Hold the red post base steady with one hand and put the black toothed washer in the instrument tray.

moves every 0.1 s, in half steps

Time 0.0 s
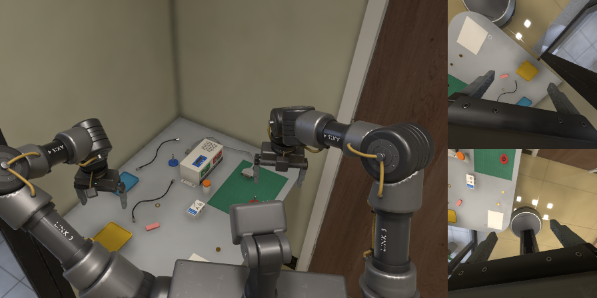C541 R544700444500600500600500491110e583617385 L419725441500600500400500509110e394639385

hold
B500500497
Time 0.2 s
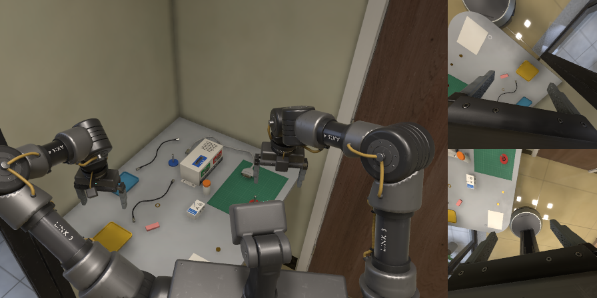C541 R544700444500600500600500491110e583617385 L419725441500600500400500510110e394639385

B501500488
B502500475
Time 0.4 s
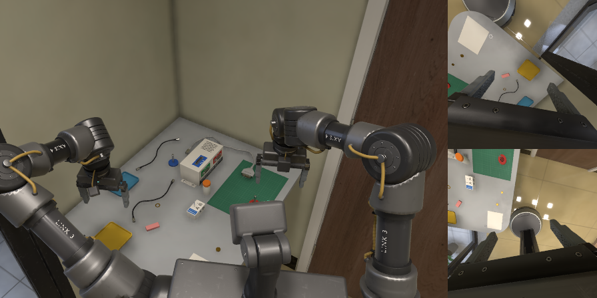C541 R546700443500600500599500488110e584617384 L421725444500600500401500512110e395639387

R504500502 L504500502 B503500462
B504500451
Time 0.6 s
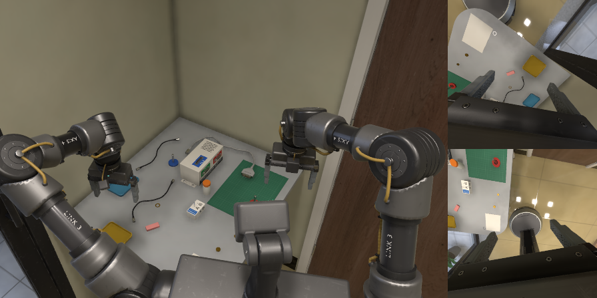C541 R554700442500600500598500482110e587617382 L428726451500600500402500518110e398639395

R506500500 L504498502 B504500442
L504498502 B505500434
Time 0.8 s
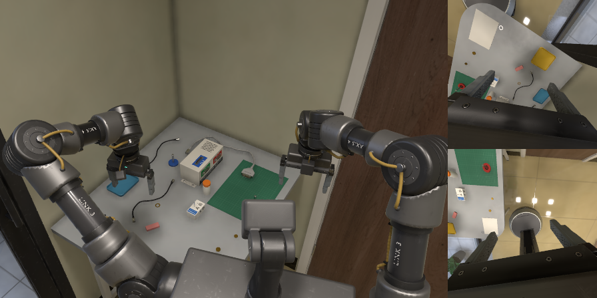C541 R561700441500600500597500476110e591617377 L437725458500600500403500525110e404639406

B505500429
B506500426
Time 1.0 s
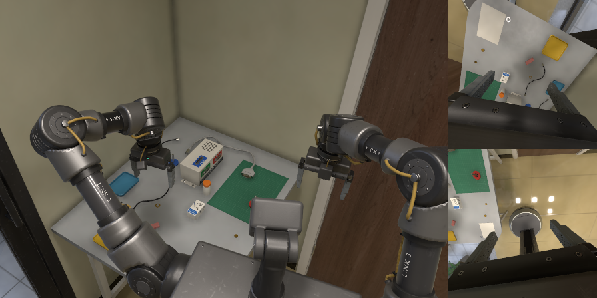C541 R576700436500600500593500463110e596617370 L455725469500600500407500537110e413639419

B506500424
B506500423
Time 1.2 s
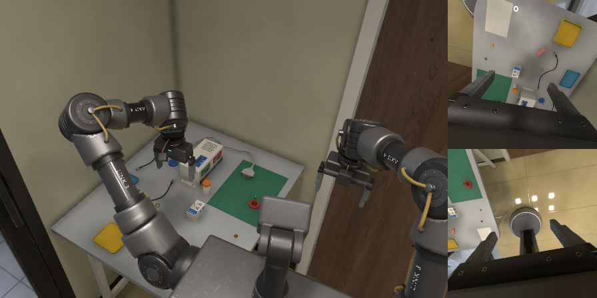C541 R588700430500600500588500452110e600617363 L472725478499600500412500548110e424639433

B506500425
B505500430
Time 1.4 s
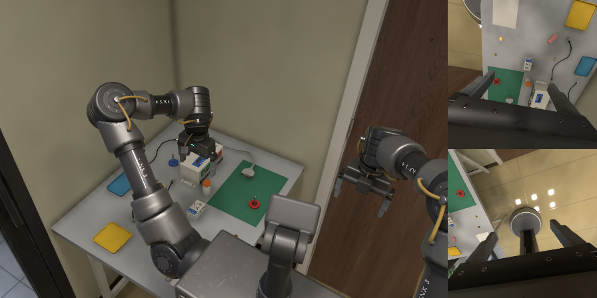C541 R599700423500600500582500443110e603617355 L489725483499600500418500557110e437639444

B504500438
B504500445
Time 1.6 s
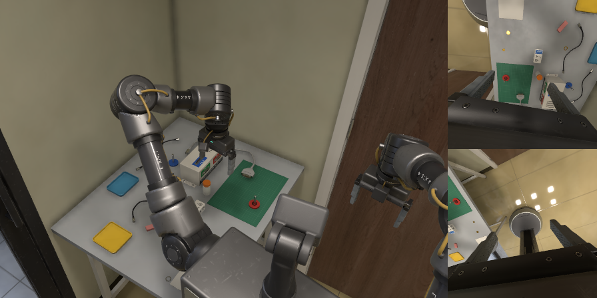C541 R607700417500600500576500435110e605617348 L503725487499600500424499565110e448639453

B504500456
L496500500 B503500467
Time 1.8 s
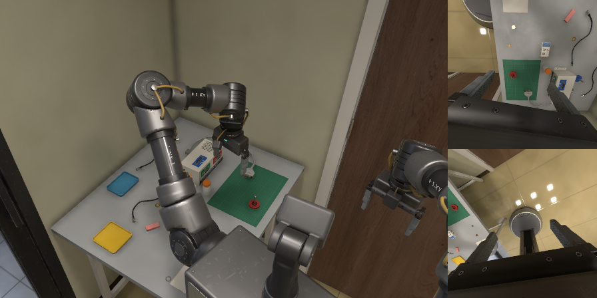C541 R612700412500600500572500431110e606617342 L513725488499600500428499569110e457639459

R498500502 B502500480
B502500491
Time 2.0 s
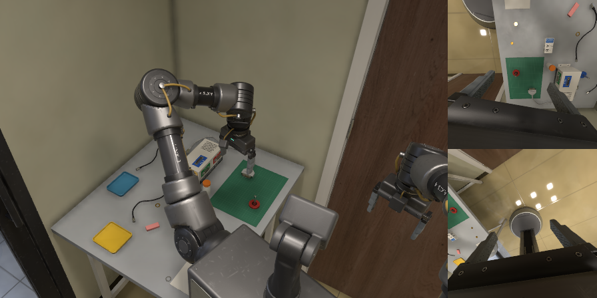C541 R614700410500600500571500429110e607617340 L516725489499600500429499571110e461639461

L494500500 B509500499
L496500500 B523500501
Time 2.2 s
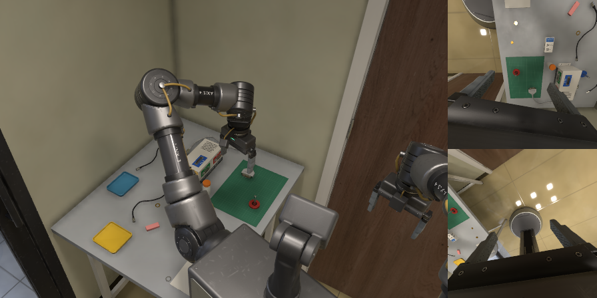C541 R615700411500600500571500429110e608617341 L517725490500600501430499571110e463639462

B538500500
B549500499
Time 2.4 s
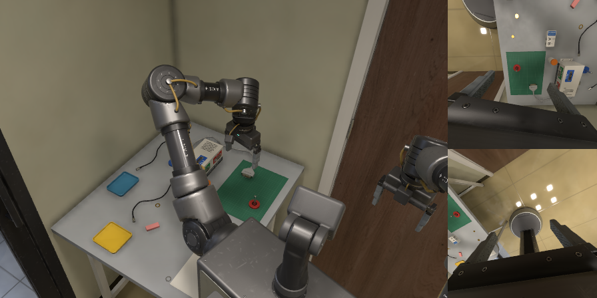C541 R621700418501600500571500429110e613616346 L523725496500600501430500571110e468639468

B554500500
B553500500
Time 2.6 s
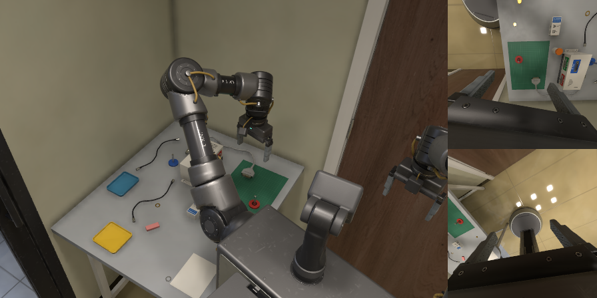C541 R632701428500600500571500429110e621617355 L533726506499600500430500571110e476639476

B547500500
B534500500
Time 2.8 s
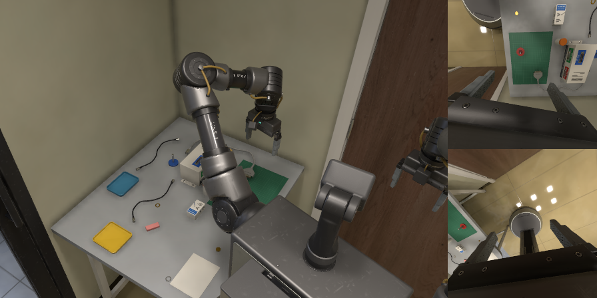C541 R638701434500600500571500429110e629617362 L540726513499600500430500571110e484639484

B519500500
R494496494 B506500502
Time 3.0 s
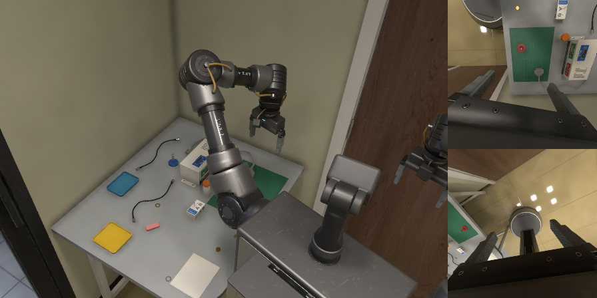C541 R641701437500600500571500429110e632617366 L542726515499600500430500571110e487639487

B501500511
B501500523
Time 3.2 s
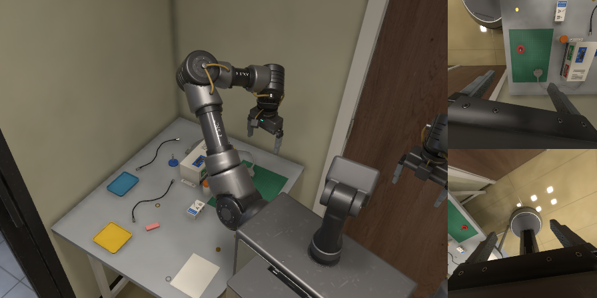C541 R639700437500600500571500430110e632617367 L540725514499600500429499570110e486639486

R498500502 B502500535
L500504506 B502500544
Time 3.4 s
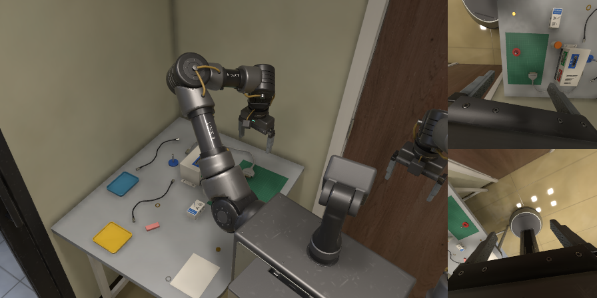C541 R634700443500600500576500435110e632617371 L531725514499600500424499565110e480639483

L498502504 B503500553
R496498498 L496500498 B504500562
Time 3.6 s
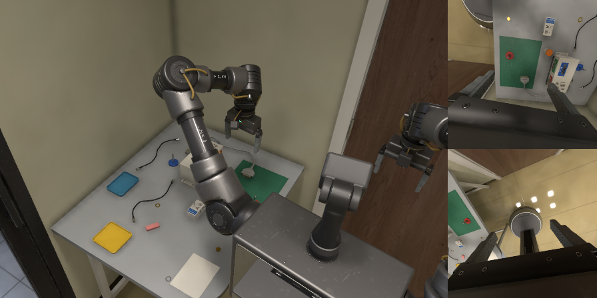C541 R628701451500600500581500441110e632617378 L519725512499600500419500559110e471639478

B505500568
R498500500 B505500573
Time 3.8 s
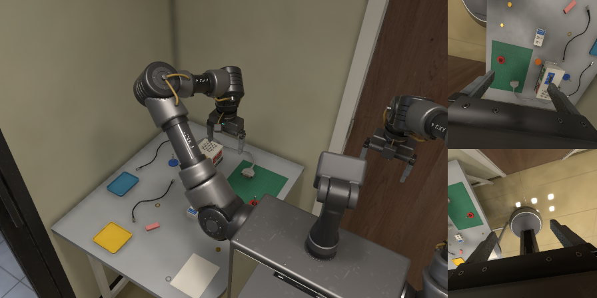C541 R621700456500600500585500448110e631617387 L507725509499600500415500552110e461639470

R500502502 L500500500 B505500577
B505500578
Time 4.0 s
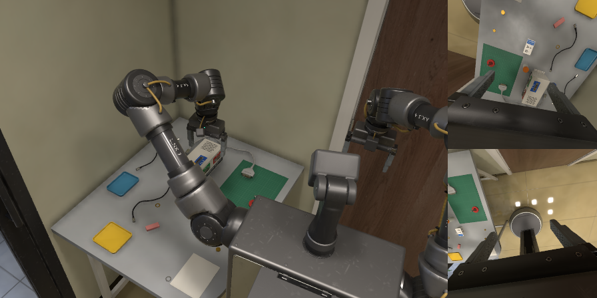C541 R608701467500600500592500461110e628617397 L488726503499600500408500539110e450639460

B505500579
B505500577
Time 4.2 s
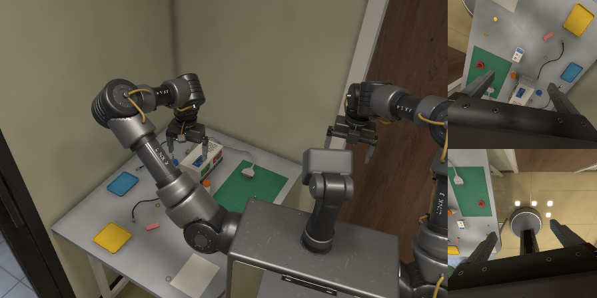C541 R599701473500600500595500469110e624617407 L476726497500600500405500531110e440639448

R500498498 B504500573
B504500568
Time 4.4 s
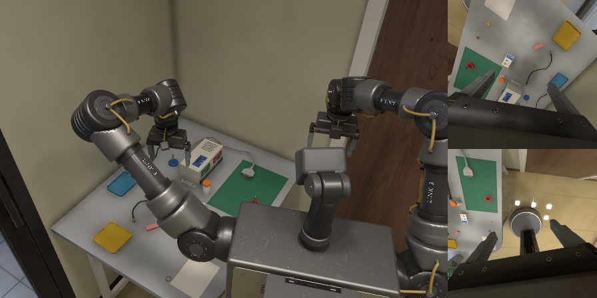C541 R584700479500600500598500483110e620617415 L459726486500600500402500518110e432639435

B504500562
B504500554
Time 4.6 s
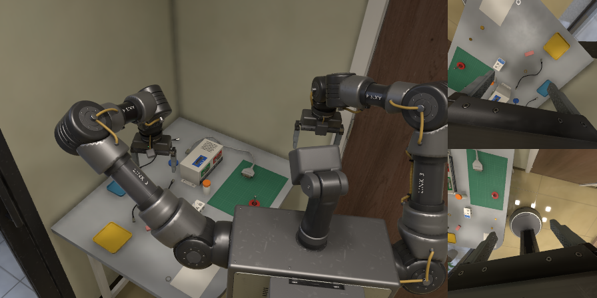C541 R576700481500600500599500490110e615617423 L451725480500600500401500511110e426639424

R502500500 B503500544
B502500534
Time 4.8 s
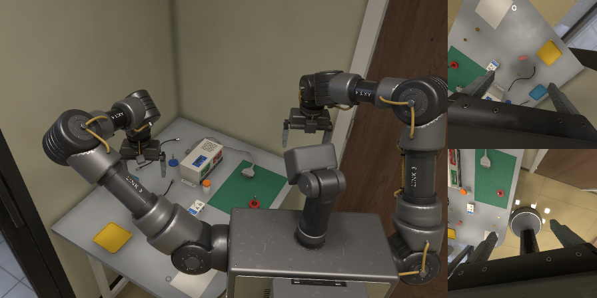C541 R567700484500600500600500498110e611617427 L442726472500600500400500502110e422639416

R504500500 L502498500 B501500523
L504498502 B501500512
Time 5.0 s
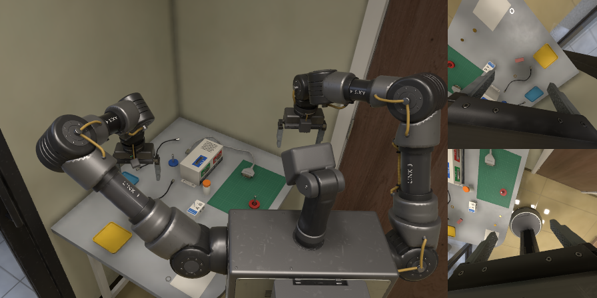C541 R564700484500600500600500501110e609617430 L439725469500600500400500500110e421639411

R506500500
R504500500
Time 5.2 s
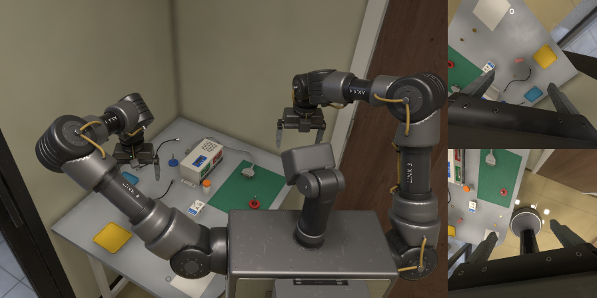C541 R564700485500600500600500501110e609617430 L439725469500600500400500499110e421639411

hold
hold
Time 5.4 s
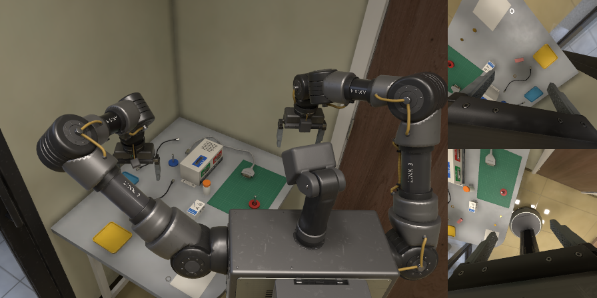C541 R564700485500600500600500501110e609617430 L439725469500600500400500499110e421639411

hold
L500500500
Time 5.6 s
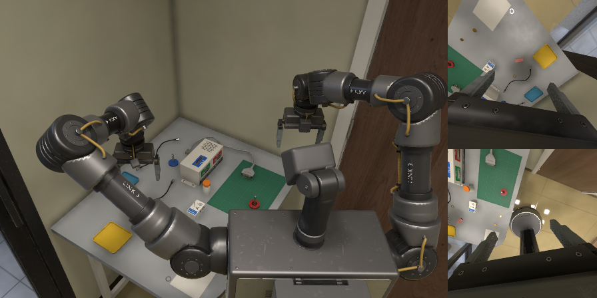C541 R564700484500600500600500501110e609617430 L439725469500600500400500499110e421639411

hold
hold
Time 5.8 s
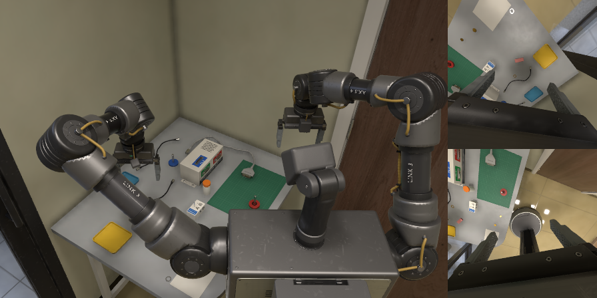C541 R564700484500600500600500501110e609617430 L439725469500600500400500499110e421639411

hold
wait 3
L498502500502504498500
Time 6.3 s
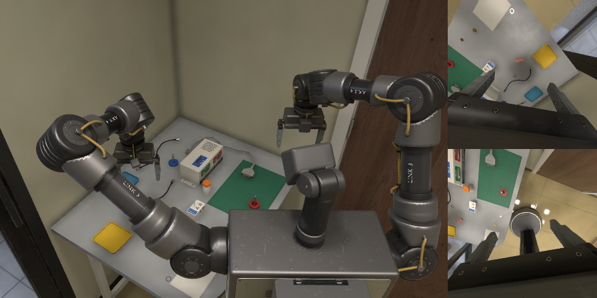C541 R564700484500600500600500501110e609617430 L439725469500600500400500499110e421639411

L496506500502508498500
L492510498504512496500
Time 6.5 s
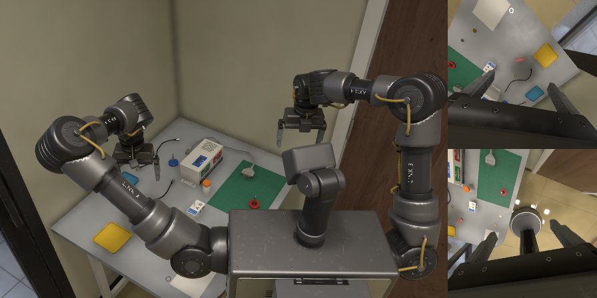C541 R564700484500600500600500501110e609617430 L439726469500600501400500502110e420640410

L492512498504516496500e490508488
L490516498506520494500e488508484
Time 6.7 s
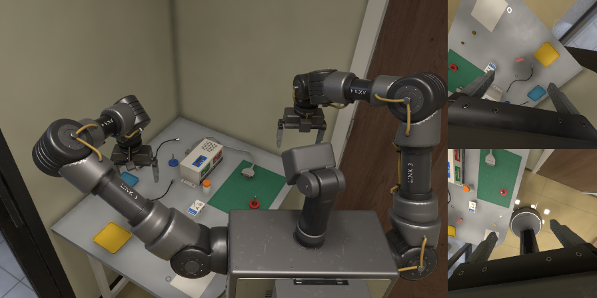C541 R564700484500600500600500501110e609617430 L438727469502600502400502507110e418641409

L490520498508524494500e484512482
L488524498510528492500e478520478
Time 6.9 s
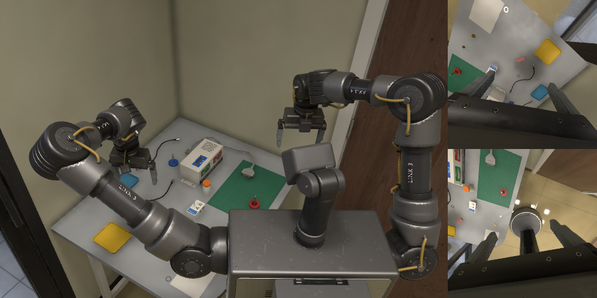C541 R564700484500600500600500501110e609616430 L437729469505600504401504516110e417642407

L488526498510532492500e476524476
L488530498514536492500e474528474
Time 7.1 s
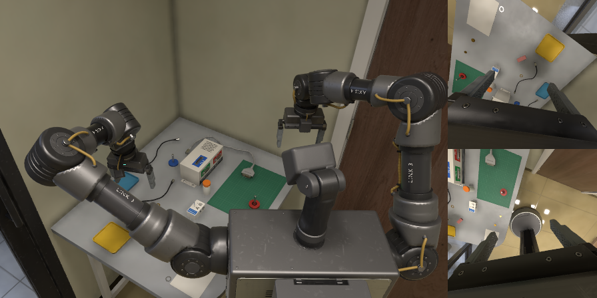C541 R564700484500600500600500501110e609617430 L436732469509599507404506527110e414644405

L490534498516540492500e471532470
L494538498518542492500e469536471
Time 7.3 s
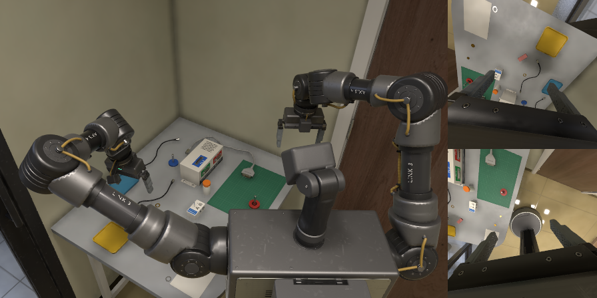C541 R564700484500600500600500501110e609617430 L434736468513599511409507541110e411647402

L498542500522544492500e469540471
L500542502524546492500e469544471
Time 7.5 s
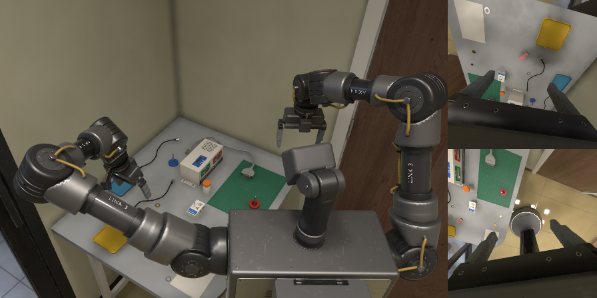C541 R564700484500600500600500501110e609617430 L434740468518597516417507555110e408652399

L506544502526550492500e469548471
L512548504530552493500e467554471
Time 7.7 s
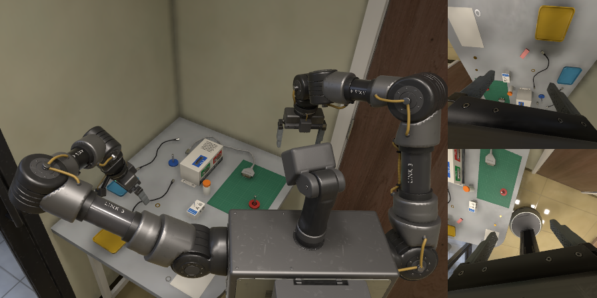C541 R564700484500600500600500501110e609617430 L435745469525595520428504570110e405657396

L518550506534552493500e470556475
L524550506538552495500e472560474
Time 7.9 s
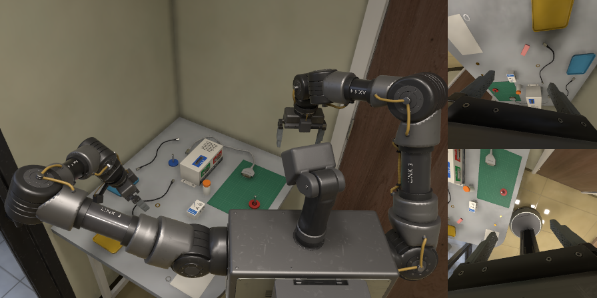C541 R564700484500600500600500501110e609617430 L436750469531591526443496582110e402663393

L530548507540554497500
L538548511544554499500
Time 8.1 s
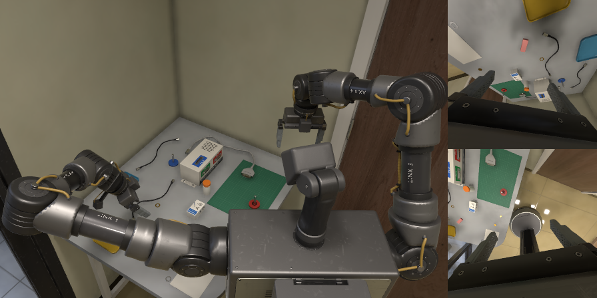C541 R564700484500600500600500501110e609617430 L439755470538587532460484590110e399669391

L546548513548552501500
L554544515550552503500e480576490
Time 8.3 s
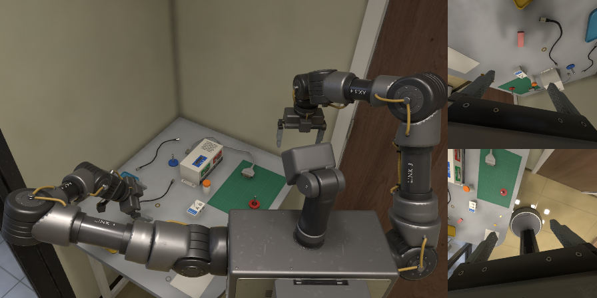C541 R564700484500600500600500501110e609617430 L444760471545581538477469592110e397677390

L560540515552550505500e482578492
L566536517556548507500e486580498
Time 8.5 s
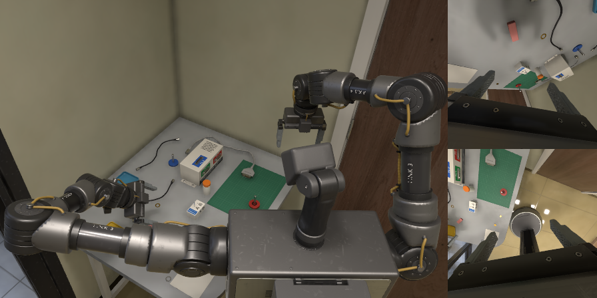C541 R564700484500600500600500501110e609617430 L450764473551574544495452588110e395685389

L570532519558546509500e490578506
L574528519558542511500e494576514
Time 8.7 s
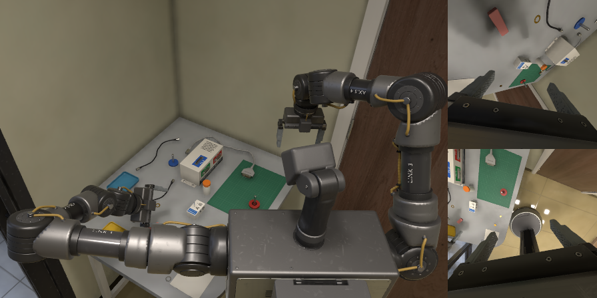C541 R564700484500600500600500501110e609617430 L457768475557566549510435575110e394694390

L578524517558538513500
L580518515558536515500
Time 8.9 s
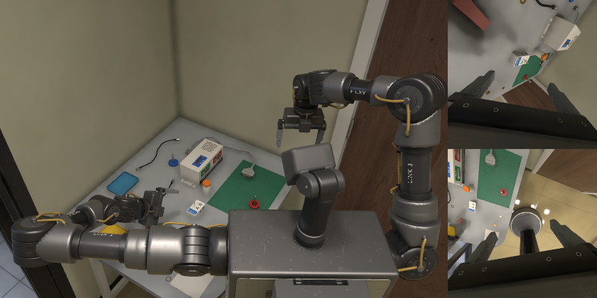C541 R564700484500600500600500501110e609617430 L465771477562558553523422558110e393701392

L582512515558534517500e504572526
L582508513558530519500e509566532
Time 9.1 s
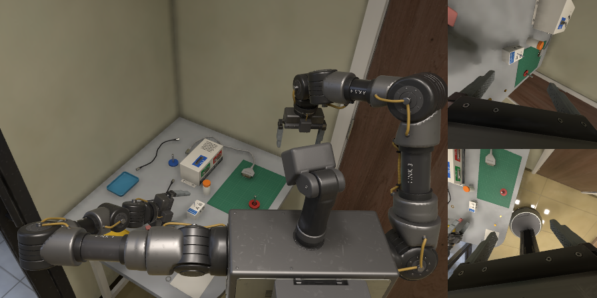C541 R564700484500600500600500501110e609617430 L474772478566550557534413537110e394709394

L582504513558528519500e511560538
L582504509556526521500e515562540
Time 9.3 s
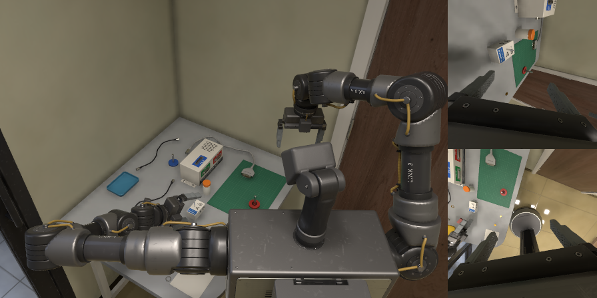C541 R564700484500600500600500501110e609616430 L482773480568542559543411514110e395716398

L578502507554522523500e517556542
L576498503552520523500e519552542
